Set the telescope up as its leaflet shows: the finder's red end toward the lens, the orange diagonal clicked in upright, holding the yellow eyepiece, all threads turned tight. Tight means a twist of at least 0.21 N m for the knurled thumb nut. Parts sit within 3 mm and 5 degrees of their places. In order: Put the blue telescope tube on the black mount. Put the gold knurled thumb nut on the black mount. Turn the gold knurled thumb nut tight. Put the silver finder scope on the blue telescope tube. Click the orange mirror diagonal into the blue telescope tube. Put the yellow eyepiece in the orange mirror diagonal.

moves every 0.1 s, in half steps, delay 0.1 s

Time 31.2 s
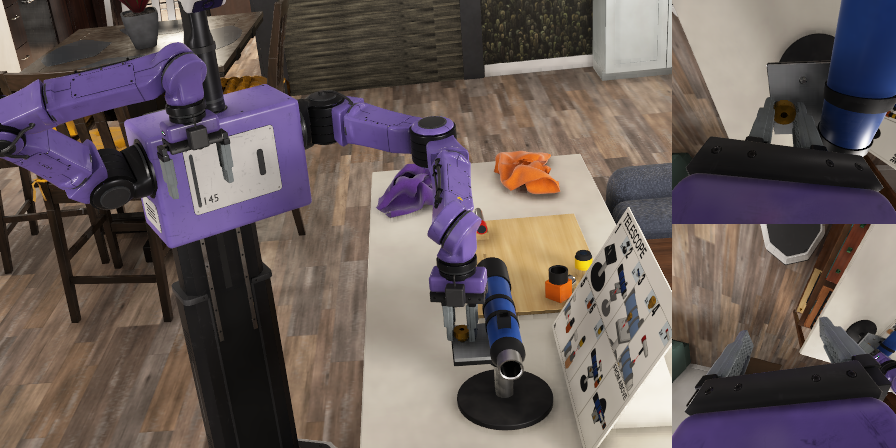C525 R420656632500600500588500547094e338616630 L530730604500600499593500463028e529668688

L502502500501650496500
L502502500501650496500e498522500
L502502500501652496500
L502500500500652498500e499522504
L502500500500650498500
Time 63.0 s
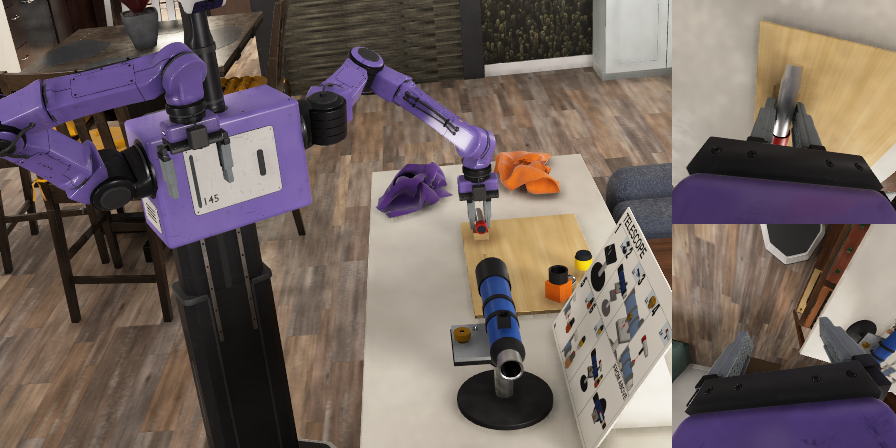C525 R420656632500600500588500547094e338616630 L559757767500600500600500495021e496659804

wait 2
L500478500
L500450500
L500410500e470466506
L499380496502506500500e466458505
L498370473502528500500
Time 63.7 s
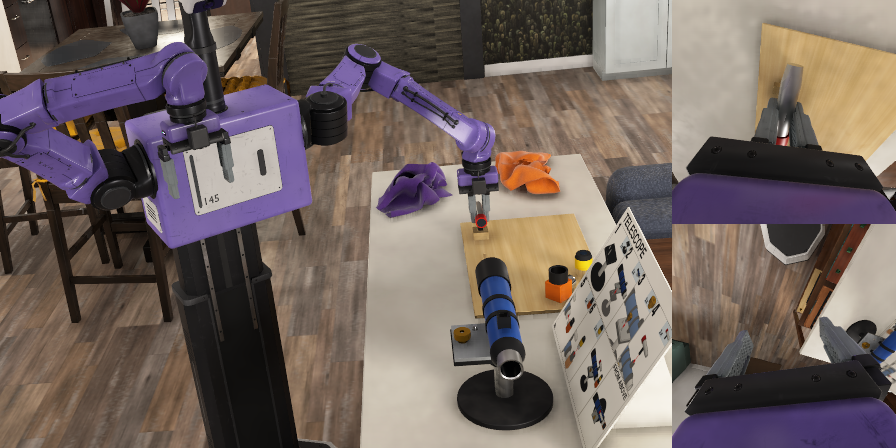C525 R421656632500600500588500547094e338616630 L559748767500600500600500495021e492655804

L497376446502554500500
L497396421500576502500
L496416407500588502500
L495432401500594502500
L495442401500596500500
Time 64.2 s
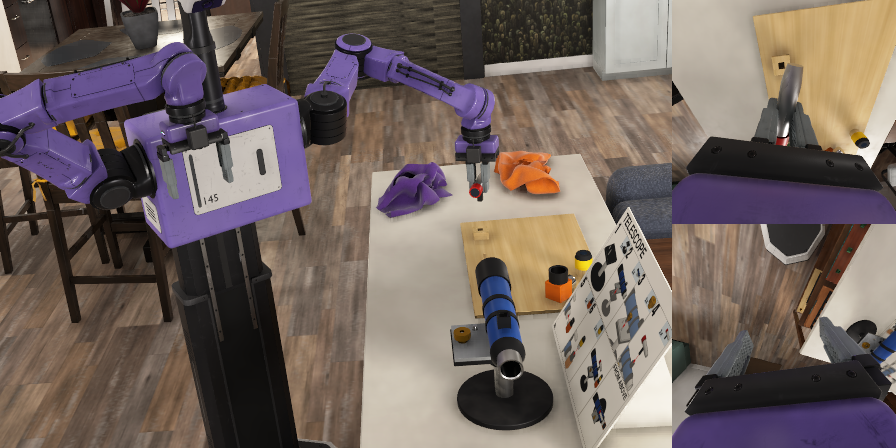C525 R420656632500600500588500547094e338616630 L559726755500600500589500454021e494650803

L495448401500598500500e552518485
L495452401500596500500e560524480
L495452401500596500500e565520473
L495454401500596500500e571520466
L495454401500596502500
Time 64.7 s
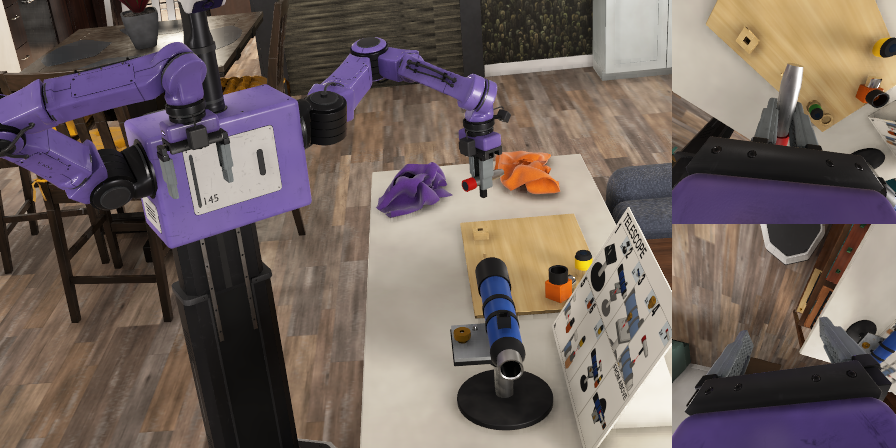C525 R420656632500600500588500547094e338616630 L558716737500600501546500411021e504653800

L495454401500596502500
L497454403500596500500
L495454403500596500500
L495454401498596500500
L495454401498596500500
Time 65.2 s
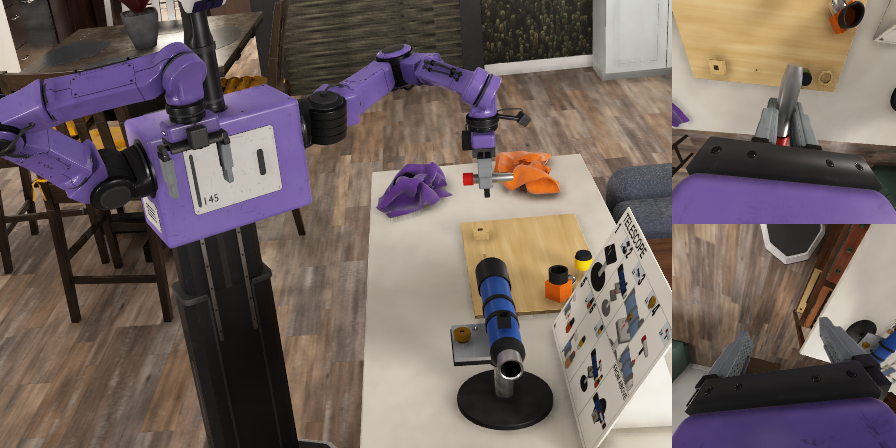C525 R420656632500600500588500547094e338616630 L558706715500600501473501404021e523658788

L495454401500596500500
L495454401500594500500
L495454401500594500500
L495454401500594500500
L495454403498594500500
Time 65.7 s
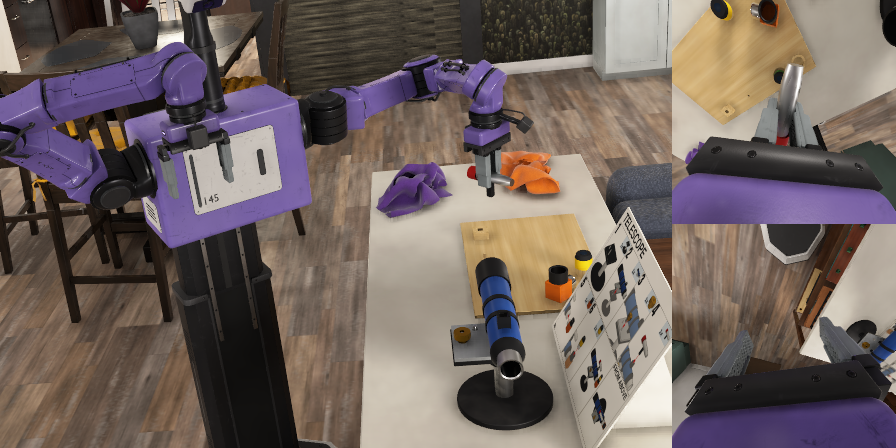C525 R420656632500600500588500547094e338616630 L557698696500600501423500437021e534661775

L494456407498590500500
L494464423498576500500
L496472442500558500500
L498482465500536500500
hold
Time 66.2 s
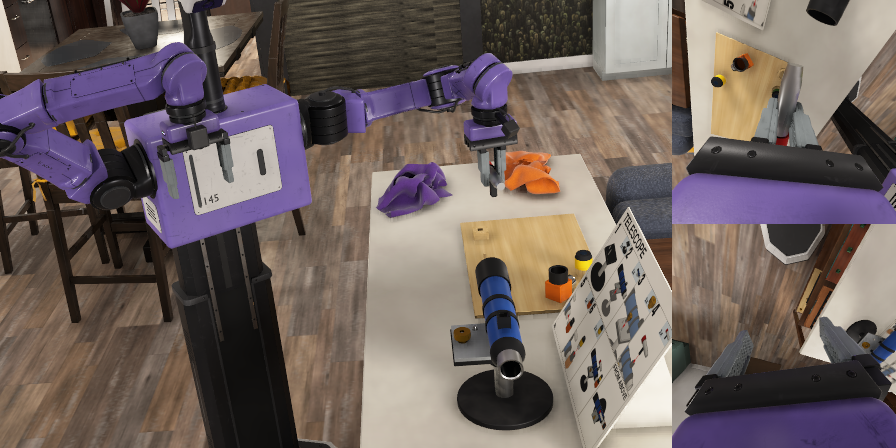C525 R420656632500600500588500547094e338616630 L557690679500600500400500490021e543662757

hold
hold
hold
hold
hold
B500500497
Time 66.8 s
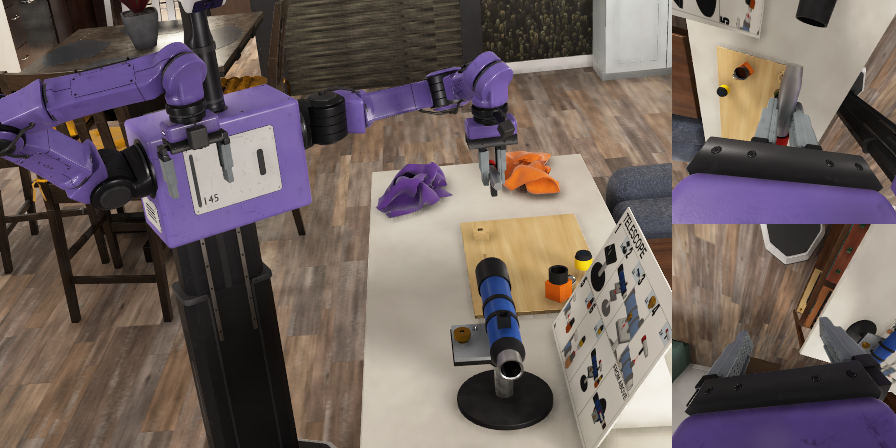C525 R420656632500600500588500547094e338616630 L557688677500600500400500498021e544662754

L500500500 B500500487
B500500472
L497500495 B500500458
R495500497 B500500447
B500500437
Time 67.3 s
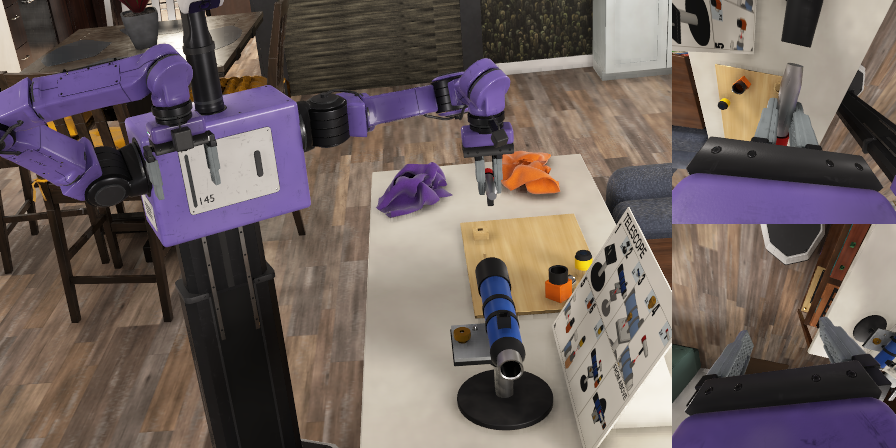C525 R412656632500600500592500538094e331616636 L552689663500600500400500507021e546662745

L498498498500502500500 B500500430
R498500502 L498498500 B500500426
B500500425
B500500427
B500500432
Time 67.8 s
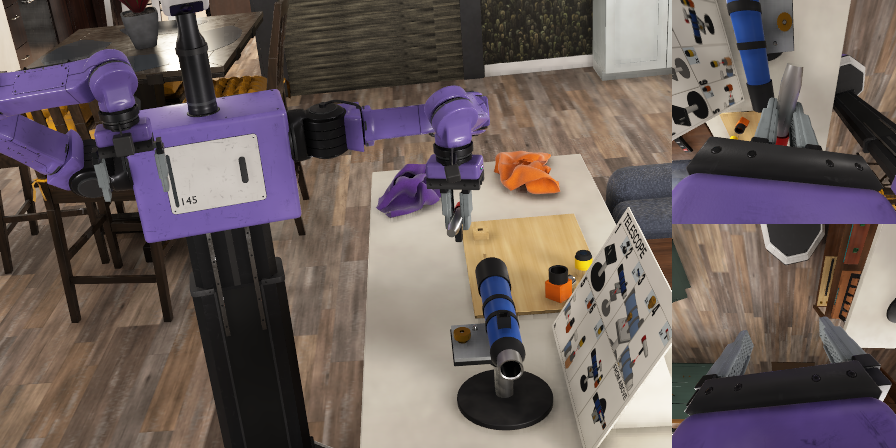C525 R388656635500600500599500512094e312616659 L531689628500600500406500534021e547662709

B500500440
B500500450
B500500462
L503500503 B500500476
R504500501 B501500490
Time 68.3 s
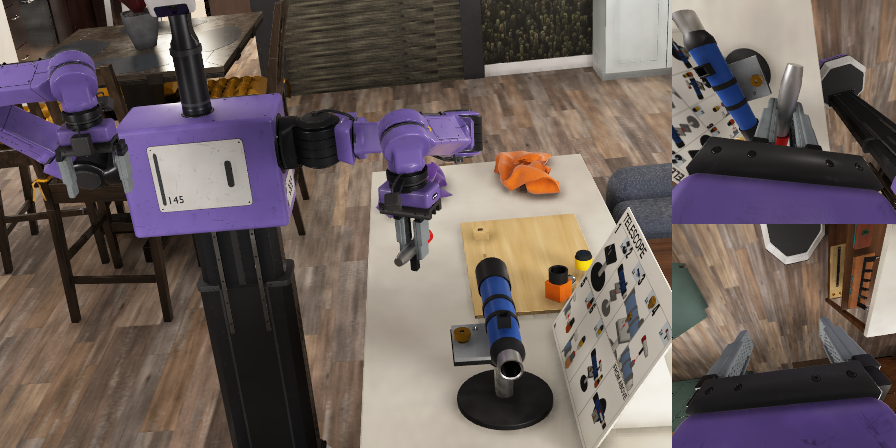C525 R371657641500600500600500493094e300616683 L510688606500600500415500552021e541662679

R504500499 L505500503 B507500499
L504500501 B519500501
B533500501
B546500500
B555500500
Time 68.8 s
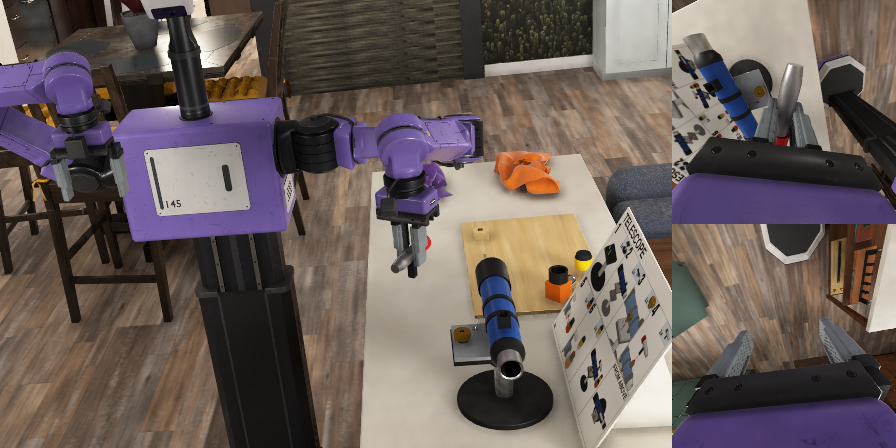C525 R371656632500600499600500493094e300616675 L510688598500600500415500552021e540662671

B560500500
B562500500
B561500500
B556500500
B548500500
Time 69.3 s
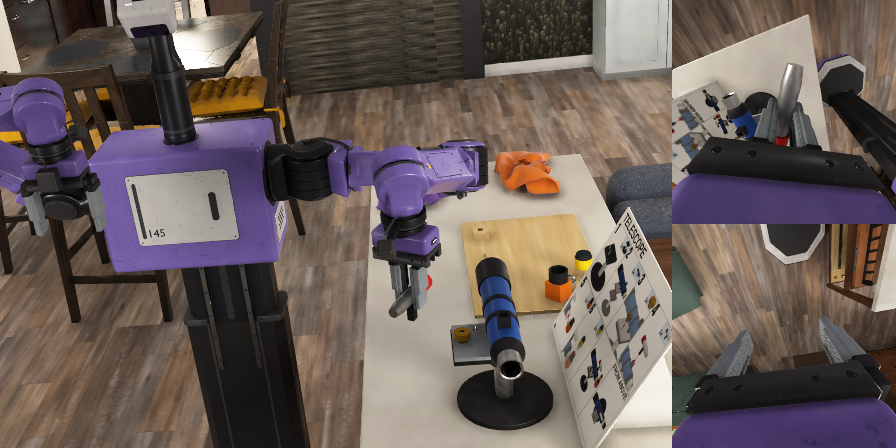C525 R369657599500600500600500493094e297616644 L508689564500600500415500552021e538662640

B537500500
B524500500
B510500501
B502500508
B499500521
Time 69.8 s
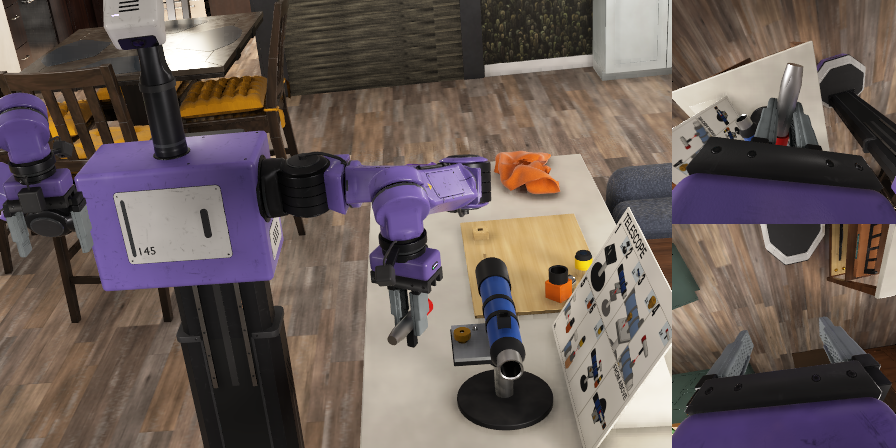C525 R368657584500600500600500493094e296616627 L507689549500600501415500552021e537662623

L501498504498498500500 B499500538
L504502499 B500500551
R505500495 B500500562
B500500568
B500500572
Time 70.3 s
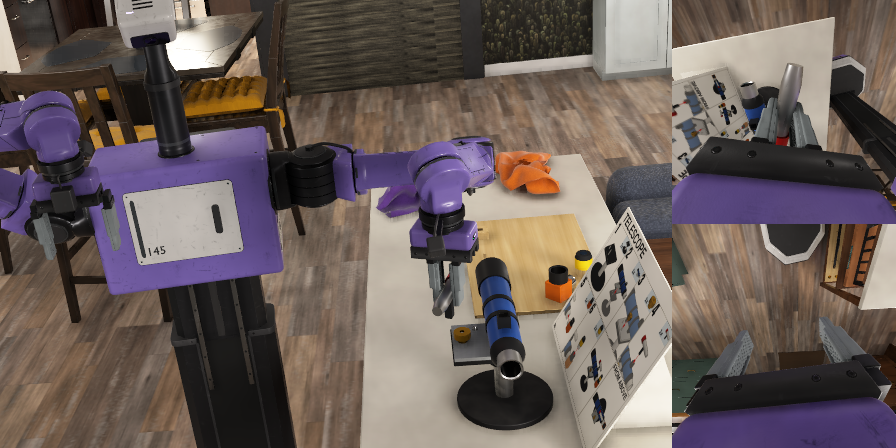C525 R382657579500600500599500510094e303616611 L525689569500600500407500536021e542662643

B500500571
L500498502 B500500568
B500500560
B500500550
B500500536
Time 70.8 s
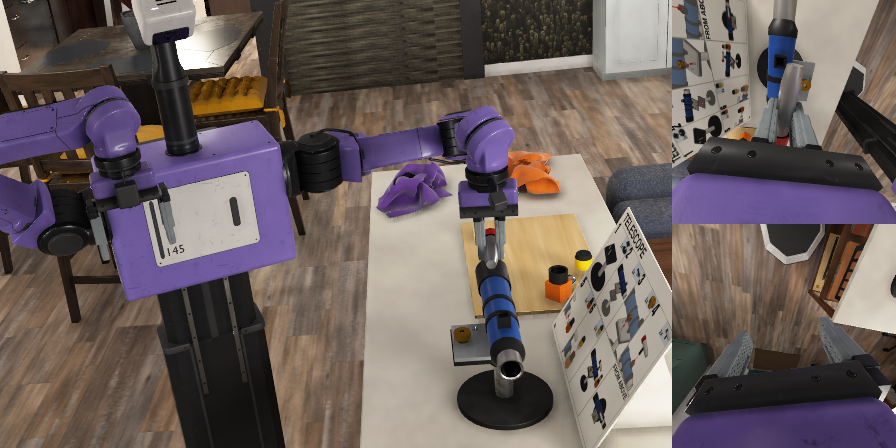C525 R404656576500600500594500534094e320616587 L545688602500600500401500512021e543662678

L496498499 B500500521
R496500499 L497498497
L495500495
L497500495
R498500500
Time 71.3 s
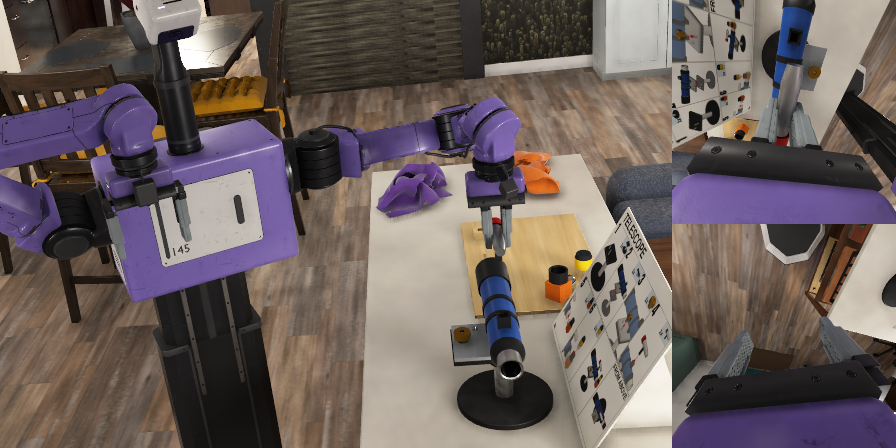C525 R409656576500600500592500539094e326616581 L548688609500600500400500506021e542662688

hold
hold
hold
hold
L498506483
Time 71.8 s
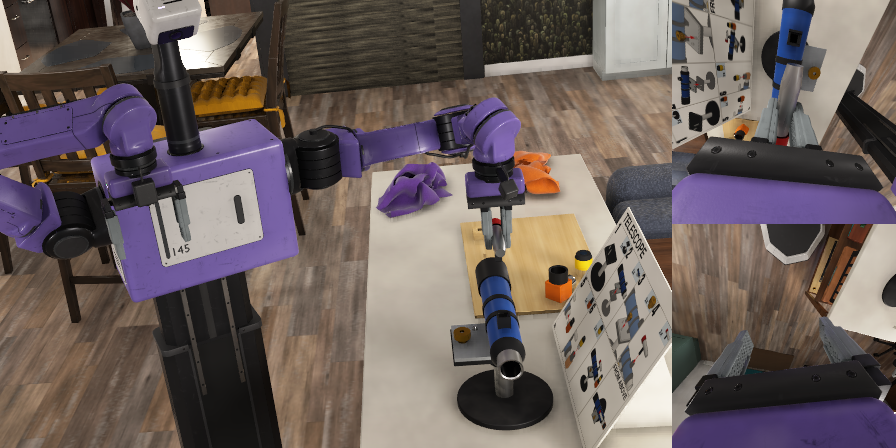C525 R409656576500600500592500539094e326616581 L548688609500600500400500506021e542662687

L495516466
L493530437
L492540416500498498500
L490544406
L489546410
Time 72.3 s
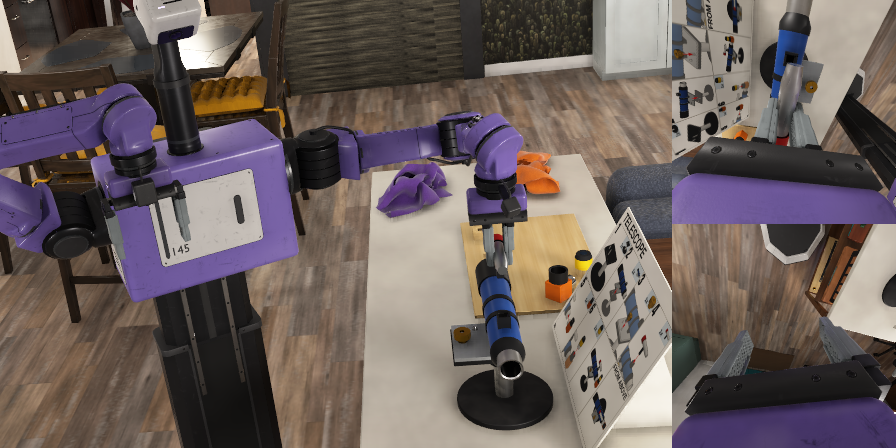C525 R409656576500600500592500539094e326616581 L547694597501600501400501506021e543664676

L490542432
L494536460
L498524481
hold
hold
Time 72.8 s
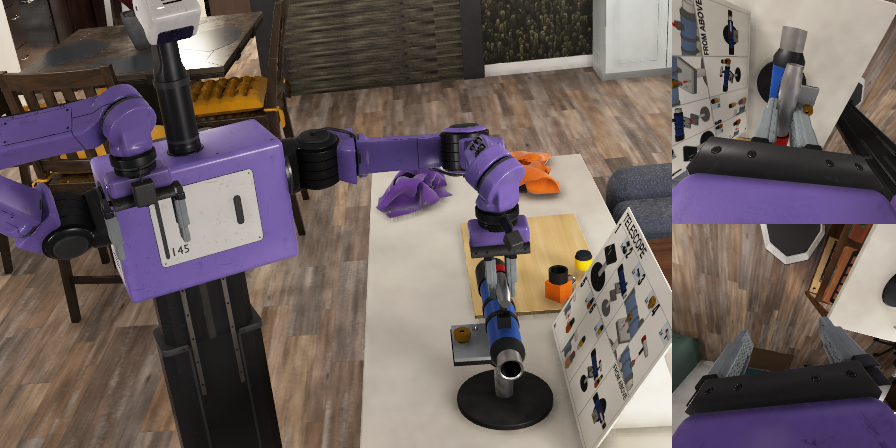C525 R409656576500600500592500539094e326616581 L546701588501600501400501506021e543666669

hold
L498500500
hold
hold
hold
L502502500
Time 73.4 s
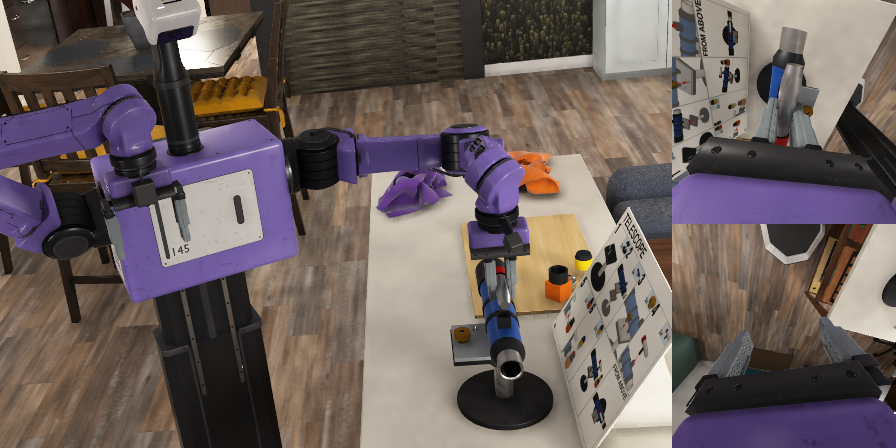C525 R409656576500600500592500539094e326616581 L546701588501600500400501506021e543666669

L502506500
L502510502
L502514502
L500514502
L500514500
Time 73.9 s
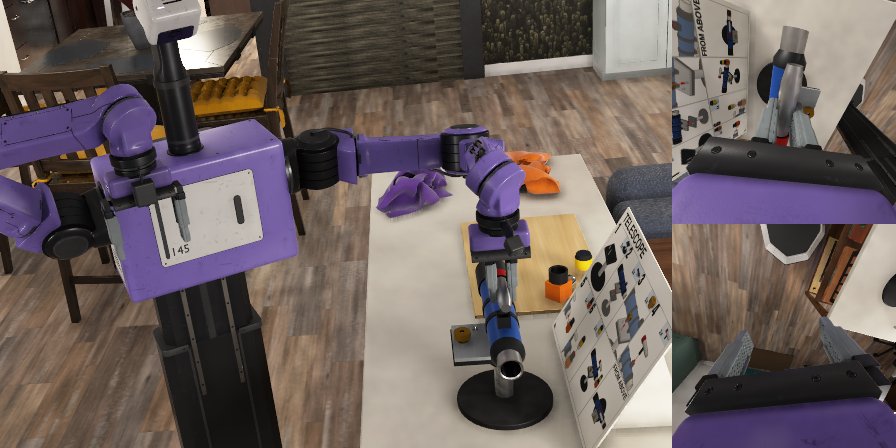C525 R409656576500600500592500539094e326616581 L546703588501600500400501506021e543666670

L500514500
L500514500
L500516500
L500516498
L500516498e499512504
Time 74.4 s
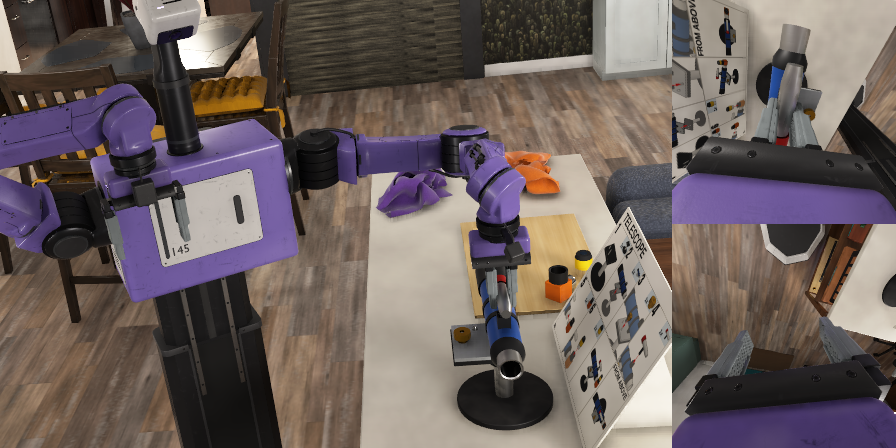C525 R409656576500600500592500539094e326616581 L546706588501600501400501506021e543667670

L500512500
hold
L500504500
hold
hold
L500502498500500500516
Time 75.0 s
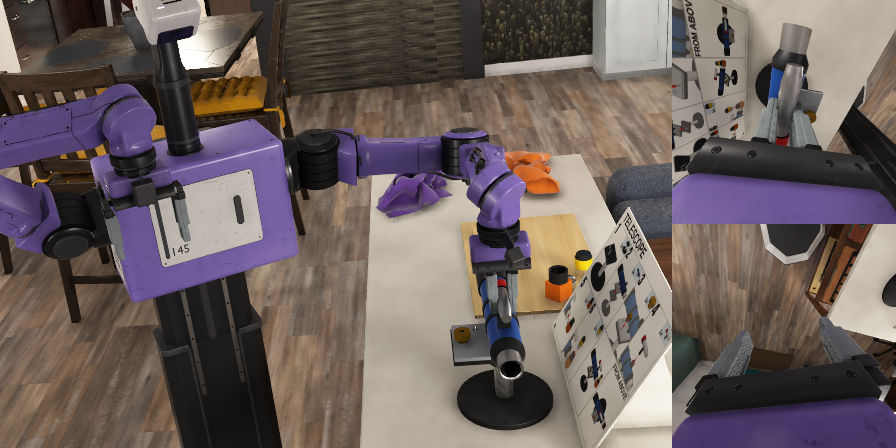C525 R409656576500600500592500539094e326616581 L546708588501600500400501506021e543668670

hold
hold
L500500500
L498490502
L500470502
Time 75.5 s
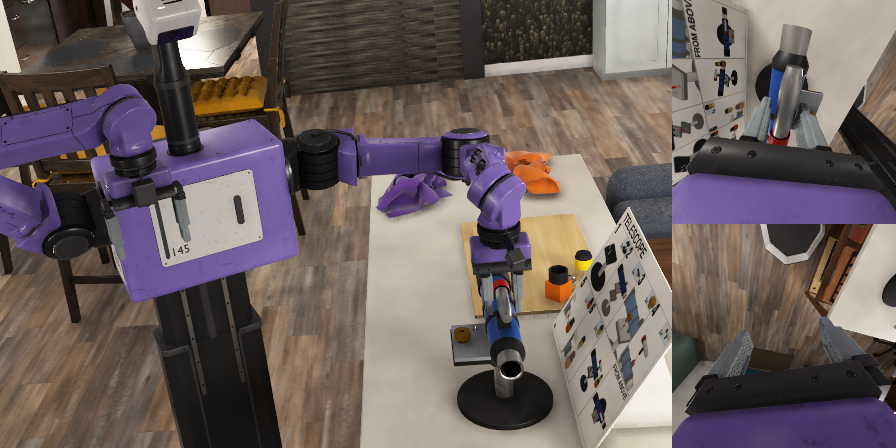C525 R409656576500600500592500539094e326616581 L546708588501600501400501506037e543669670

L501442504500496500500
L506408511500492500500
L515396534500476500525
L532420570500450500500
L548462607500426500500
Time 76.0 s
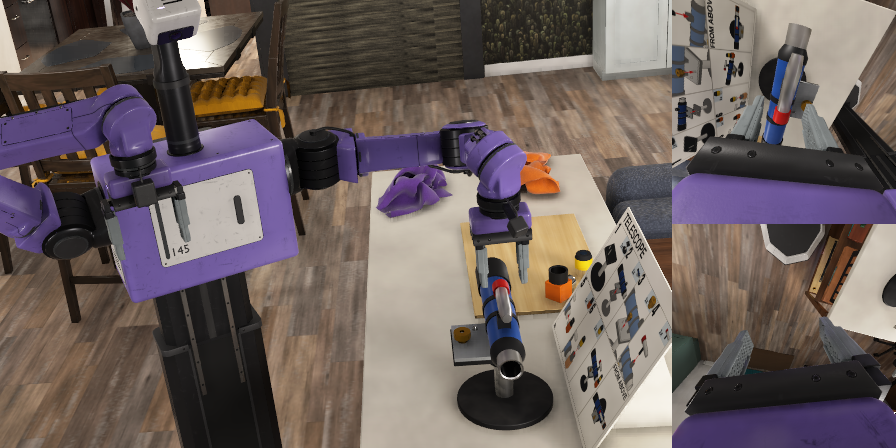C525 R409656576500600500592500539094e326616581 L548692592501600500400501494062e543663672

L558506629500410502500
L564534639500404502500
L564550639500402502500
L562560638502402500500
L560566638502402500500e451498620
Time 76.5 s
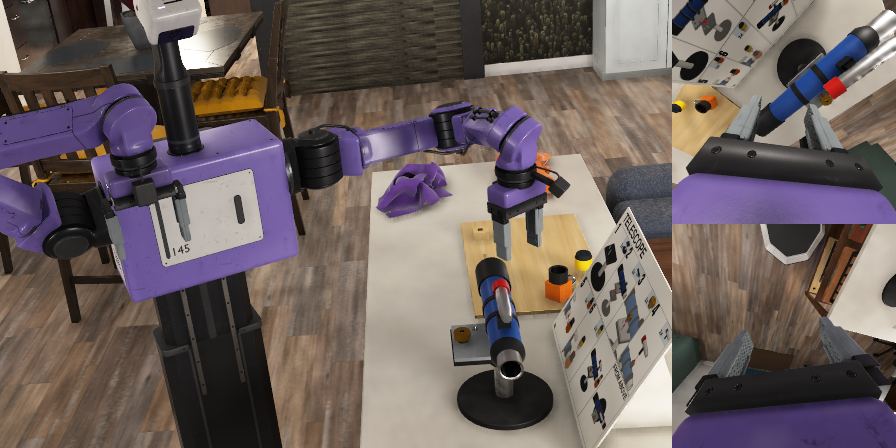C525 R409656576500600500592500539094e326616581 L559696617500600500420500439062e540662693

L560570638500404500500e449494610
L562572638500404500500e446488599
L562574637500404500500
L562576637500404500500
L563578635500406500500
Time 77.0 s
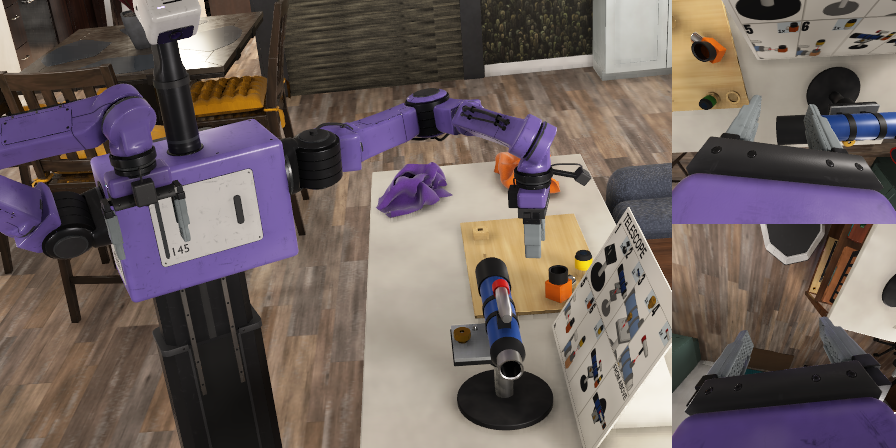C525 R409656576500600500592500539094e326616581 L572711645500600500477500403062e530661715

L561578634500406500500
L561582634500408500500
L559586632500408498500
L556590625500414498500
L550592609500424498500
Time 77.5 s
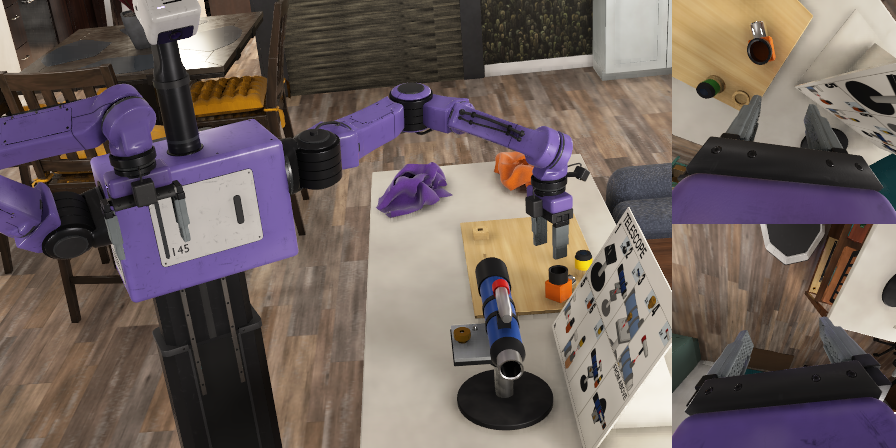C525 R409656576500600500592500539094e326616581 L584728672499600499542500409062e521661725

L538588586500438498500
L525574555500460498500
L512556527
L506532510
L502516502500498500500
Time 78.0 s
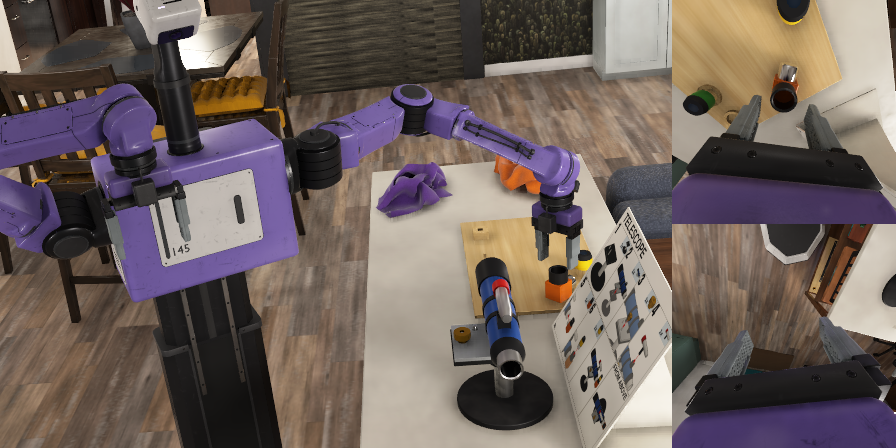C525 R409656576500600500592500539094e326616581 L590743686500600499570500429062e520662726

hold
hold
hold
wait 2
L500514500500502498500
L500530500502504498500
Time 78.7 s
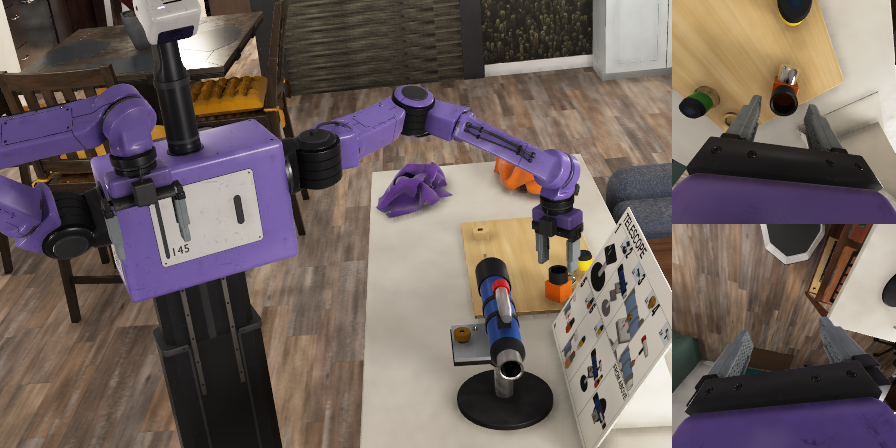C525 R409656576500600500592500539094e326616581 L590745686500600499571500429062e521663726

L500550500
L500562500502506500500
L500568500500504500500
L500566500
L500554500
